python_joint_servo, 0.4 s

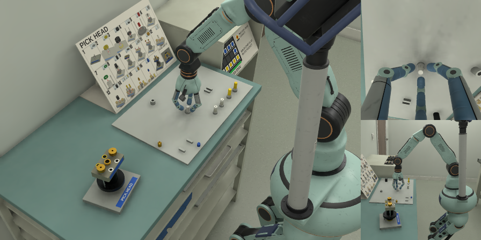R joints -9 25 110 -2 37 12, 440 76 42, 0 0 -100, 100 -2 0, 29, tips 0 -23 146, 20 11 147, -19 11 146. Torso joints 258. Base. Camera -285 889 1041, 49 -52 -70, -72 -69 1
arm.servo_j([-0.166, 0.428, 1.911, -0.043, 0.653, 0.215])
arm.gripper.move(0.029)
arm.move_thumb(0.000, -0.023, 0.146)
arm.move_index(0.020, 0.011, 0.147)
arm.move_middle(-0.019, 0.011, 0.146)
torso.move(0.258)
base.move(0.000, 0.000, 0.000)

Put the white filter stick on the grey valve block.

arm.servo_j([-0.166, 0.430, 1.912, -0.043, 0.650, 0.214])
arm.gripper.move(0.020)
arm.move_thumb(0.000, -0.019, 0.146)
arm.move_index(0.015, 0.008, 0.147)
arm.move_middle(-0.015, 0.008, 0.146)
